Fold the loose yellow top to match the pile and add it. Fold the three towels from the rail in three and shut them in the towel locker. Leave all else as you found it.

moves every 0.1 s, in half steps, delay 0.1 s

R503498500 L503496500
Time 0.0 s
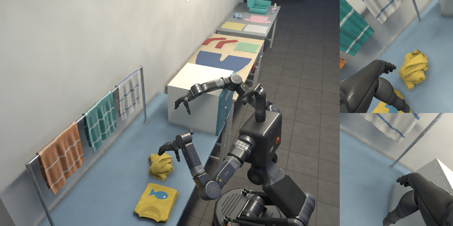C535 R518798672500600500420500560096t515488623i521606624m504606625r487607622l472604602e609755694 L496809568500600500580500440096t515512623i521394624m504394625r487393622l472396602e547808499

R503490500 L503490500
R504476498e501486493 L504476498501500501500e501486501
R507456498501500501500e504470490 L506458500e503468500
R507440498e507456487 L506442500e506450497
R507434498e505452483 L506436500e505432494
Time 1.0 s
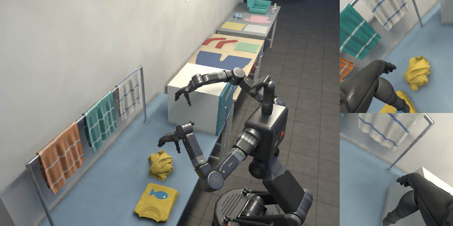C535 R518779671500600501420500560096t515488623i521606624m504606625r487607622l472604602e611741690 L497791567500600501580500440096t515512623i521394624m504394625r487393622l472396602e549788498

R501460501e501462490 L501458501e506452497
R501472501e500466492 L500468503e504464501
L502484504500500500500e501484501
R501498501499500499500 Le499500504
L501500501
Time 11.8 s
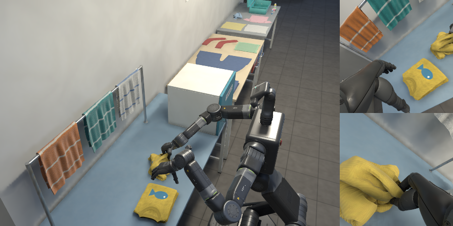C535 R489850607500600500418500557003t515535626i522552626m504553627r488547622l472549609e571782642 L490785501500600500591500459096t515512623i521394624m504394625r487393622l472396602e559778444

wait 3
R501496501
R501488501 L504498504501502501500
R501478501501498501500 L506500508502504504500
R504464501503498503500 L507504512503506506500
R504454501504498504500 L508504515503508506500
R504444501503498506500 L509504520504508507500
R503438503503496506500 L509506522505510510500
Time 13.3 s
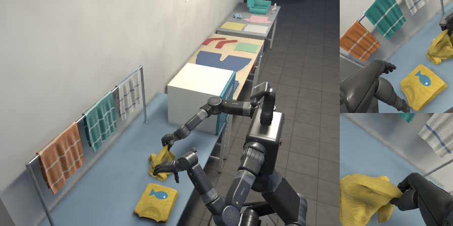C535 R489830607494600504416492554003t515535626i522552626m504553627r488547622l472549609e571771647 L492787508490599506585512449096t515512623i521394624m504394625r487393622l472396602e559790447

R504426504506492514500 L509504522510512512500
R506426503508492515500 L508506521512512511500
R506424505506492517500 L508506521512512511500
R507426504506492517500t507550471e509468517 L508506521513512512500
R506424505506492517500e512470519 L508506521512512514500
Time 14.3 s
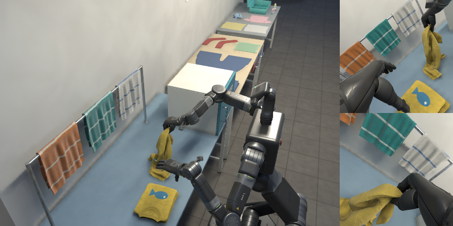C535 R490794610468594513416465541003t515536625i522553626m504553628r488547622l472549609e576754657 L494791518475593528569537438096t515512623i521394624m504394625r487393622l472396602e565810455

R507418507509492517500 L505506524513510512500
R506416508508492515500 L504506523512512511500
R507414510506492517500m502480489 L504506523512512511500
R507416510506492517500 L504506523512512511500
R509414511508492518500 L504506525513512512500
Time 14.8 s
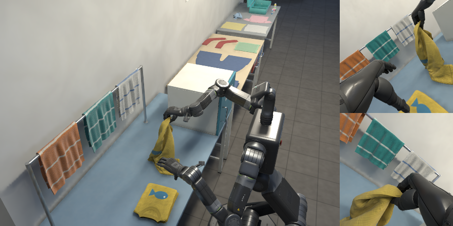C535 R490774611454588516419452533003t515536625i522553627m503554628r488547622l472549609e580745660 L494793524469586540558550436096t515512623i521394624m504394625r487393622l472396602e568818461

R509412511508492518500 L504506525512512514500
R509410511508492518500 L502506524513512512500
R506410511506492517500 L502506524512512511500
R506410511506492517500 L502506524512512511500
R507416512506492517500 L502504524512510511500
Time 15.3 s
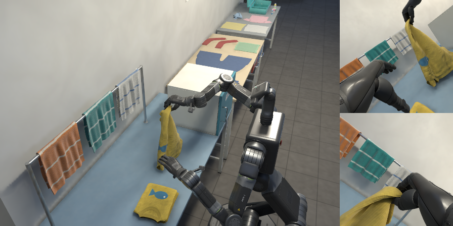C535 R491753614441579517425439524002t515536625i522553627m502554628r488547622l472549609e586737664 L494795530466578552547562437096t515512623i521394624m504394625r487393622l472396602e571825467

R509424511506494514500t507549471 L502502521510508510500
R507438510505494513500 L502502518509508508500
R504452507503496508500 L500500514506506508500
R504474504
L502498504
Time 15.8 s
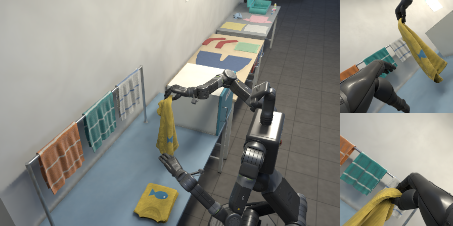C535 R492737616432571517431430518002t515536625i522554627m502554628r488547622l472549609e590732666 L494796535464571560537570439096t515512623i521394624m504394625r487393622l472396602e572829472

hold
R501498501500500503500
hold
hold
hold
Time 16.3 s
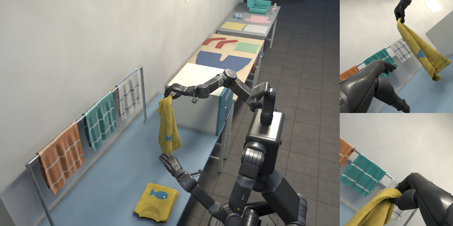C535 R492736616431570518432429517002t515537625i522554627m502554628r488547622l472549609e591731666 L494796536464571561536571439096t515512623i521394624m504394625r487393622l472396602e573830472

hold
hold
L504496501
hold
hold
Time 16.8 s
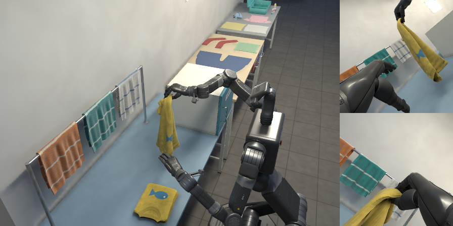C535 R492736616431570518432429517002t515537625i522554627m502554628r488547622l472549609e591731666 L494796536464571561536571439096t515512623i521394624m504394625r487393622l472396602e573830472

hold
hold
hold
hold
hold
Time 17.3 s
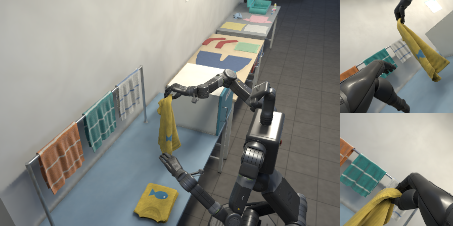C535 R492736616431570518432429517002t515537625i522554627m502554628r488547622l472549609e591731666 L494795536464571561536571439096t515512623i521394624m504394625r487393622l472396602e573829472

hold
hold
hold
hold
hold
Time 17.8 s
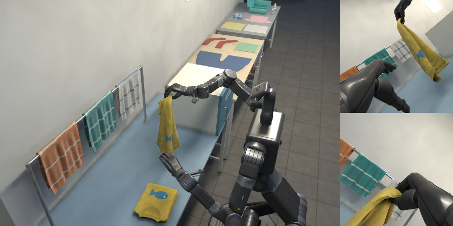C535 R492736616431570518432429517002t515537625i522554627m502554628r488547622l472549609e591731666 L494795536464571561536571439096t515512623i521394624m504394625r487393622l472396602e573829472

hold
hold
hold
hold
hold
hold
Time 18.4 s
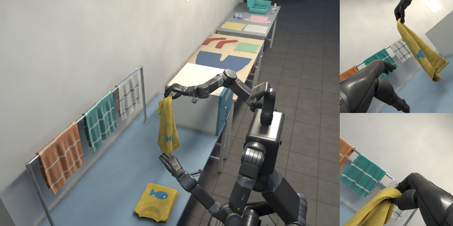C535 R492736616431570518432429517002t515537625i522554627m502554628r488547622l472549609e591731666 L494795536464571561536571439096t515512623i521394624m504394625r487393622l472396602e573829472

hold
hold
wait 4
R506484500
R506470497
R507450496
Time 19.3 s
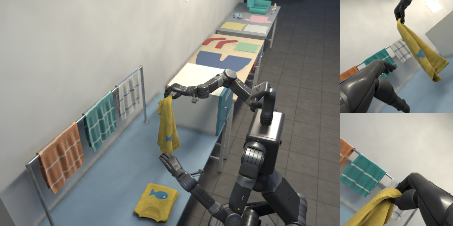C535 R492734616431570518432429517002t515537625i522554627m502554628r488547622l472549609e591730665 L494795536464571561536571439096t515512623i521394624m504394625r487393622l472396602e573830472

R508438494
R510424493500500500500
R510416493
R510414493
R511414491
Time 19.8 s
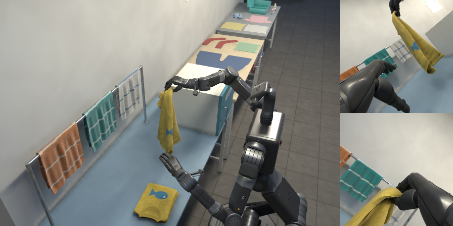C535 R493720614432571518431429517002t515537625i522554627m502554628r488547622l472549609e592724662 L494795536464571561536571439096t515512623i521394624m504394625r487393622l472396602e573829472

R511414491
R511414491
R510414493
R510414493
R510412493
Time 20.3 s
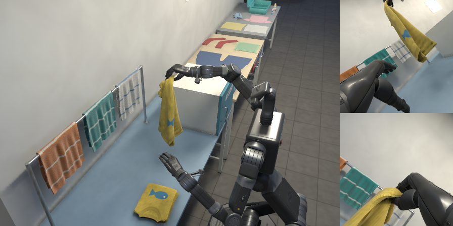C535 R495700612432571518431429517002t515537625i522554627m502554628r488547622l472549609e593715654 L494795536464571561536571439096t515512623i521394624m504394625r487393622l472396602e573830472

R511414491
R510418493
R508428494
R507442496
R506458497
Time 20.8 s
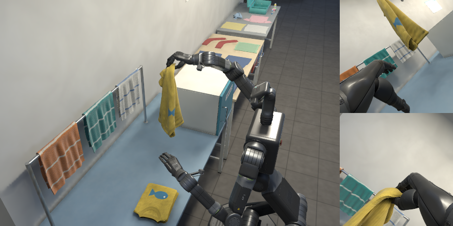C535 R496681609432571518431429517002t515537625i522554627m502554628r488547622l472549609e595707643 L494795535464571561536571439096t515512623i521394624m504394625r487393622l472396602e573829472

R504476498
hold
hold
hold
hold
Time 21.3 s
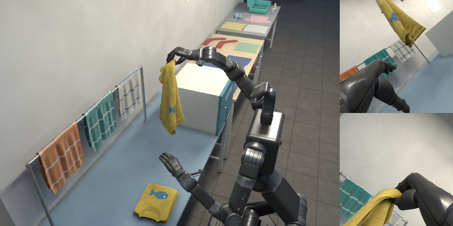C535 R497676608431571518431429517002t515537625i522554627m502554628r488547622l472549609e595705639 L494795536464571561536571439096t515512623i521394624m504394625r487393622l472396602e573830472

R503498503
hold
R503498506
hold
hold
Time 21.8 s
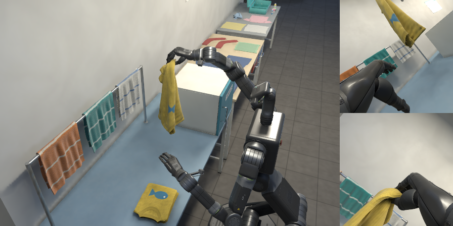C535 R497676609431571518432429517002t515537625i522554627m502554628r488547622l472549609e595705640 L494795536464571561536571439096t515512623i521394624m504394625r487393622l472396602e573829472

hold
hold
hold
hold
hold
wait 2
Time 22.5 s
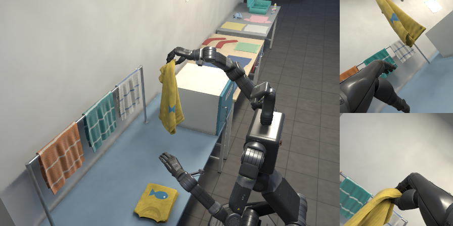C535 R497676609431571518431429517002t515537625i522554627m502554628r488547622l472549609e595705640 L494795536464571561536571439096t515512623i521394624m504394625r487393622l472396602e573829472

hold
hold
R503498500 L502496504504502496500r500501500
R503500500 L499496507510502493500r500502500l500501501
R503500500500502500500 L498498511517502488500t500494502i500503501m500502500
R501500501500504500500 L495498514521502487500t500498501i500502501r500502500
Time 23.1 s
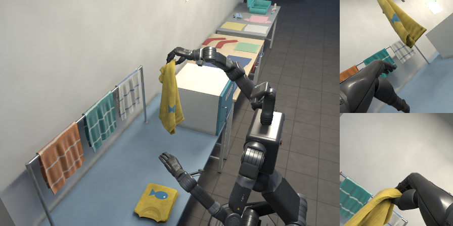C535 R497676609431571518432429517002t515537625i522554627m502554628r488547622l472549609e595705640 L494795536466570563537571441096t515512623i521394624m504394625r487394622l472396602e572830473

R501500499500504500500 L495498517526502484500t500493502i500504501m500502500l500501501
R501500499500504500500 L494498519529502484500t500487503i500508502m500505501r500502500l500502501
R503502497500504500500 L494500519531502482500t500498500i500499499m500501500
R501500499500506500500 L492498520529504481500t500494501i500498500m500502500r500503500l500501501
R501502499 L494498521530504479500t500506498i500493498r500502500
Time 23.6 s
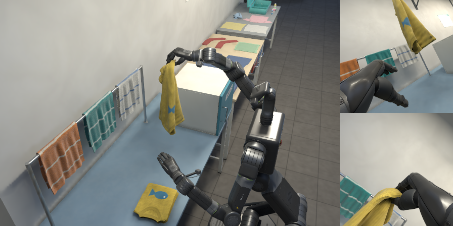C535 R497676608432571520432429519002t515537625i522554627m502554628r488547622l472549609e595705638 L493795540475559577546577456084t515501626i521405627m504398626r488397622l472400605e573834479

R501500499499504501500 L495498520530502479500t500499500i500497499r500503500l499500500
R501502499499504501500 L495500520531502482500t500484501i500507501m500506500l500501500
R501500499500506500500 L495500520531502482500t500501500i500503500m500504500r500502500l500502501
R501500499 L494500521531504482500t500495500i500503500m500502500
R501500499500504500500 L494500521530504479500t500509498i500497499m500501500r500502500l500501501
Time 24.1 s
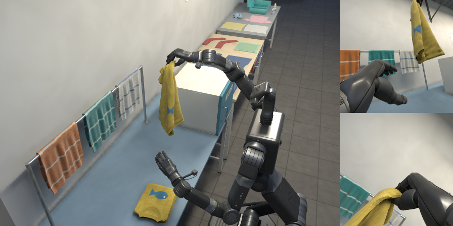C535 R496677607433571522433429522002t515537625i522554627m502554628r488547622l472549609e594705636 L491794545486540590558577474076t515494626i521405627m504403625r488401622l472401605e574838488

R501502499500504500500 L495500520530504479500t500502500i500499500r500502500
R501502499500506500500 L495500520529502481500t500489501i500507501m500506500r500503500l500502501
L495500520529502481500t500501499i500503499m500502500
R503500497499504501500 L495500523529502481500t500493500i500503500m500502500r500503500l500502501
R503500497499504501500 L495500523532502481500t500509498i500496499e511510535
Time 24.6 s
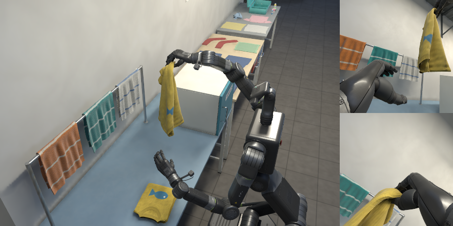C535 R496678607434571525433430525002t515537625i522554627m502554628r488547622l472549609e594704634 L489794551494516599571570493073t515495626i521408626m504406625r488404621l472404606e577842499

R503502497500504500500 L495500523531504482500t500503499i500499500r500503500l500502501e513508521
R503500500500506500500 L495500520529504481500t500493500i500506500m500503500e512506508
R501500499 L496500521529502481500t500501500i500501500m500502500r500502500e511504505
R501500499500504500500 L498500523530502479500t500500499m500501500r500502500l501502501e513504507
R501500499500504500500 L497500524532502481500t500490499i500504500m500504499r500503500l501503501e513504509
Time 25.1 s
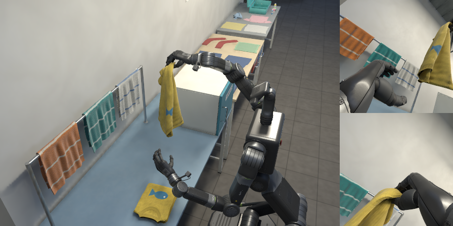C535 R495679606435571527435430527002t515537625i522554627m502554628r488547622l472549609e593704631 L488794556497491600581557508072t515495625i521409626m504408625r488408621l472406607e580843503

R503500500500506500500 L497500524531504482500t500501500i500500499m500502500l500502501e510504512
R503500497e507492487 L497500524529502481500t500501500i500503500m500503500r500503500l500502501e510504515
R503500497499504501500 L497500524529502481500t500504500i500501500e510504518
R504500498500504503500 L497500524530502479500t500499499i500503500m500503500r500502500l500503501e512506522
R503502500500506500500 L497500524529504481500t500497500m500501500e512506534
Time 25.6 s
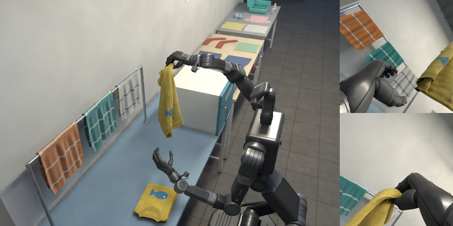C535 R495679605436571529435430530002t515537625i522554627m502554628r488547622l472549609e594703629 L487793561496469595589542517068t515495625i521411626m504412625r488412621l472409609e582844505

R501502499 L497500524529504481500t501484499i500508500m500505500r500503500l500503500e514506546
R500500497500504500500 L497498524531504482500t500498500i500503500m500502500e516504553
R501500499500504500500 L497500524532502481500t500490500i500506500m500504500r500503500l500502500
R501500499500506500500 L498500526531502482500t499505500i500499500m500501500
R504500498 L499498524529502481500t500503500i500501500m500502500r500502500l500502500e516500545
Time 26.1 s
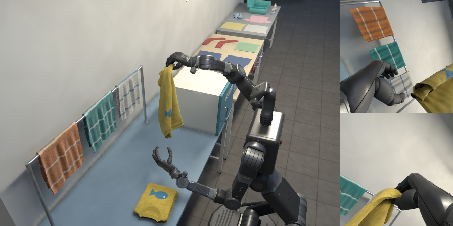C535 R495680605437571532437430532002t515537625i522554627m502554628r488547622l472549609e593703627 L485793566492447584595522523055t515486624i521417626m504416625r488415621l472413609e585845516

R503500497499504501500 L498498523528504482500i500499500e512500531
L499498521524504484500t500501500i500501500r500502500e509498522
R501500499500504500500 L499498518519502488500e508498521
L499498513514500491500e506498517
L502498507508500494500
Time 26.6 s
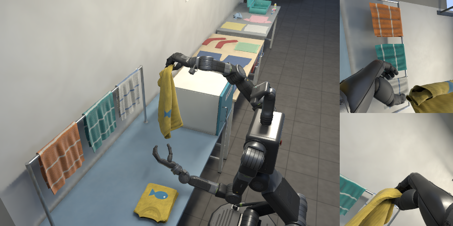C535 R495681604438571534438430534002t515537625i522554627m502554628r488547622l472549609e593703625 L484792570485432571597503523056t515488624i521418626m504418625r488418621l473415609e588845525

hold
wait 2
L501498501
hold
L502498504l500501500
L500496514504504501500t500495500i500503500m500501500e492498503
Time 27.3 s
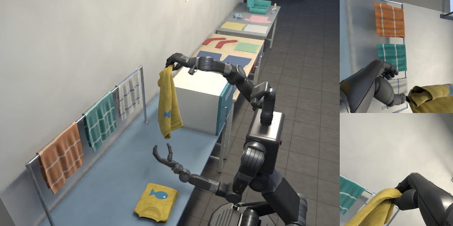C535 R495681604439571534438430535002t515537625i522554627m502554628r488547622l472549609e592703624 L484792571483430569597499523056t515488624i521418626m504418625r488418621l472415609e588845526

L499496527507506501500t500498500i500502500m500502500r500502500l500502500e485496508
L494494544511510502500t500493500i500504500m500502500l500502500e475494512
L493496560513514501500t501482497i500509499m500506499r500504500l500504500e467490521
L490494572517518502500t500498500i500502500m500504500e460486528
L490494581519518504500t500492499i500506500m500504500r499504500l500503500e454482534
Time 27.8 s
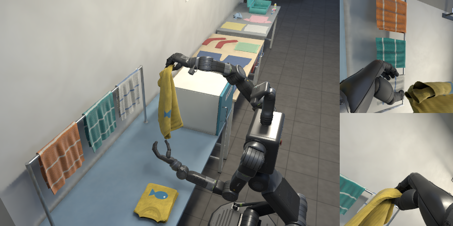C535 R495681604439571534438430535002t515537625i522554627m502554628r488547622l472549609e592703624 L483792580489424564599499516037t516475623i521426625m504422625r488421621l473420609e584844528

L490494578519518504500t499507501i500499500l500502500e453480535
L491494571516516504500t500504501m500502500r500502500l500502500
L493494554513512501500i500499500r500502500
L496494540508510500500
L499496521
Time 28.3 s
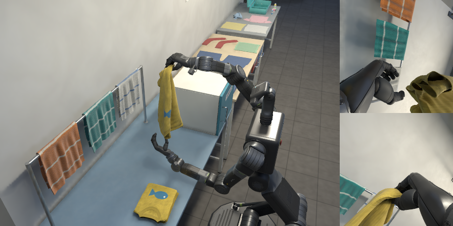C535 R495681604439571534438430535002t515537625i522554627m502554628r488547622l472549609e592703624 L480790597499415553600500502041t515481625i521426625m504425625r487425622l472423609e574838539

hold
hold
hold
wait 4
L503490503
L503480503501500501500
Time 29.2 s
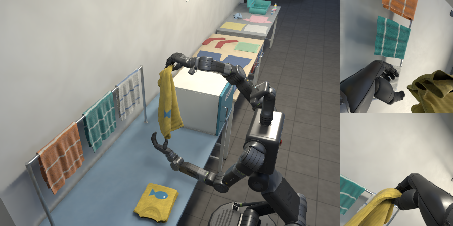C535 R495681604439571534438430535002t515537625i522554627m502554628r488547622l472549609e592703624 L480790597499415553600500501041t515481625i521426625m504425625r487425622l472423609e573838539

L503468506
L502460507
L502454507
L502448507
L503450508
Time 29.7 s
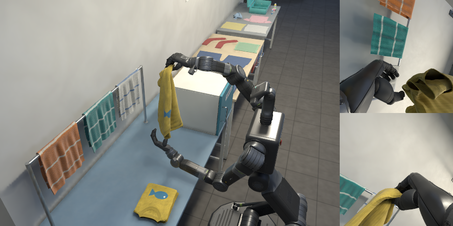C535 R495681604439571534438430535002t515537625i522554627m502554628r488547622l472549609e592703624 L480782599500415553600500501041t515481625i521426625m504425625r487425622l472423609e572837541

L503454508
L503464506e489494500
L502472504
L501484501
hold
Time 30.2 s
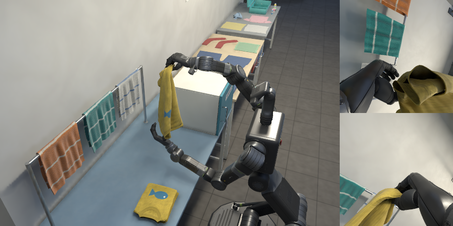C535 R495681604439571534438430535002t515537625i522554627m502554628r488547622l472549609e592703624 L480774600500415553600500501041t515481625i521426625m504425625r487425622l472423609e570835542

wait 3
Lt500494499i500505500m500505500r500505500l500505500
hold
Lt500494500i500505500m500505500r500505500l500505500
Li500505500m500505500r500505500l500505500
Lt500497500i500505500m500505500r500505500l500505500
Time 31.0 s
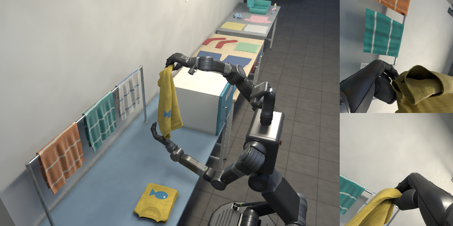C535 R495681604439571534438430535002t515537625i522554627m502554628r488547622l472549609e592703624 L480774600500415553600500501030t515476624i521431625m504430625r487430622l472428609e570835542

Lt500496500i500505500m500505500r500505500l500505500
Lt500495500i500505500m500505500r500505500l500505500
Li500505500m500505500r500505500l500505500
Lt500496500i500505500m500505500r500505500l500505500
Lt500495500i500506500m500505500r500505500l500505500
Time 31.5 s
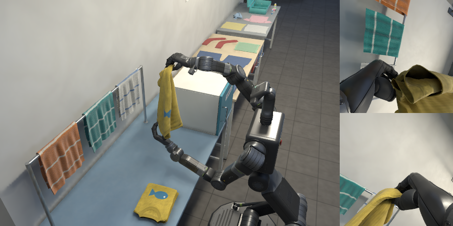C535 R495681604439571534438430535002t515537625i522554627m502554628r488547622l472549609e592703624 L480774600500415553600500501016t515470625i521439626m504438625r487438622l472436609e570835542

Lt500495500i500506500m500505500r500505500l500505500
Lt500495500i500506500m500505500r500505500l500505500
Lt499495500i500506500m500505500r500505500l500505500
Lt499495500i500506499m500505500r500505500l501505500
Lt500494500i500506499m500505500r500505500l501506500
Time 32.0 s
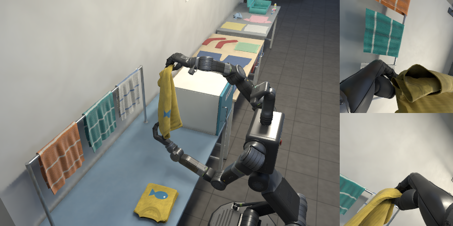C535 R495681604439571534438430535002t515537625i522554627m502554628r488547622l472549609e592703624 L480774600500415553600500501001t515463625i521448626m504447625r487447622l472444609e570835542

Lt500493500m500505500r500505500l500506500
Li500503499m500503499
Lt502478492i499512496m500506497
Lt505461480i497521490m501510494
Lt507451469i496528485m501514492
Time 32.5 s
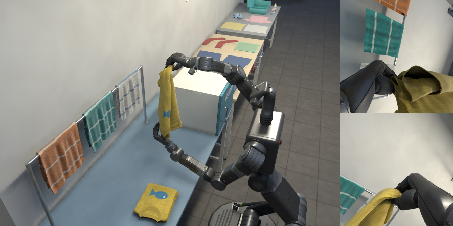C535 R495681604439571534438430535002t515537625i522554627m502554628r488547622l472549609e592703624 L480774600500415553600500501000t515462626i522449626m504450626r487452622l472451609e570835542

hold
Lt508454471
hold
Li496525486
hold
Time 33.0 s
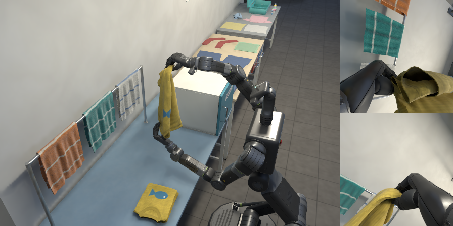C535 R495681604439571534438430535002t515537625i522554627m502554628r488547622l472549609e592703624 L480774600500415553600500501000t512457624i522452625m504449626r487453622l472451609e570835542

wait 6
R507500510 L501494499496498504500
R512502519 L503488497493498510500
R517504535499498501500 L503482494488498516500
R520506543 L504478493485498522500e463496463
R524510553500496500500 L504474490482498525500e458494455
R526514557 L504472487481496529500e458490460
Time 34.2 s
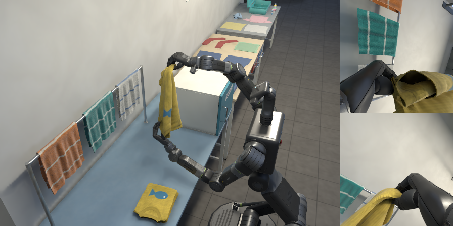C535 R497682609438571533438430534002t515537625i522554627m502554628r488547622l472549609e594703632 L480771600507419558600510502000t512457624i522452625m504448626r487453622l472451609e566835538

R526516557500496500500 L504470487480496530500e461488469
R524516556500496500500 L504470487480496530500e464486474
R523518552500496500500 L501470487480498528500e464484474
R521520547500496500500 L501470487480498528500e465482476
R520522543 L501470487478496529500
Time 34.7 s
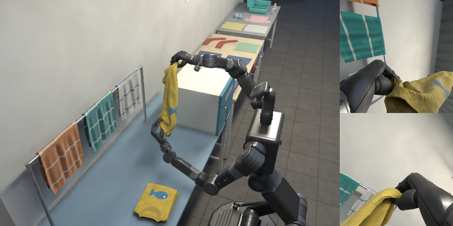C535 R502686623437571532437429532002t515537625i522554627m502554628r488547622l472549609e600705648 L481765597523433571594533501000t512457624i522452625m504448626r487453622l472451609e557832530

R517524541500496500500 L502470486480496530500
R515524536 L502468486480496530500
R514526529500496500500 L501468484480496530500
R511526524 L501466484478496529500
R508526518500496500500 L502468486480498528500e465470476
